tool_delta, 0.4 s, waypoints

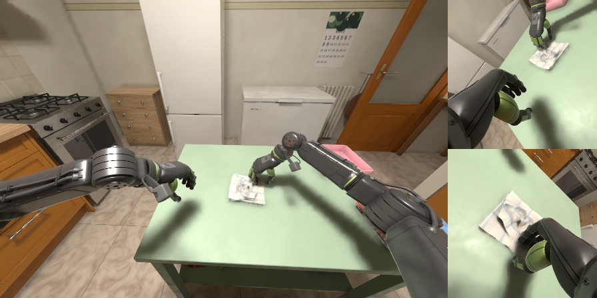R 164 489 438, 11 99 0, -99 11 11, 31, tips 15 24 124, 20 70 126, 4 70 126, -13 70 122, -28 71 109. L -123 377 299, 5 100 7, -55 9 -83, 36, tips 15 -21 124, 21 -72 125, 4 -73 125, -13 -73 121, -28 -75 109. Base. Camera 1308, 0 58 81, 100 0 0

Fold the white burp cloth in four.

R500485505501500500499t500500500i500500499m500500499r500500500l500500500 L500500500500500500500t500501500i501500500m500500500l500500500 B500500500
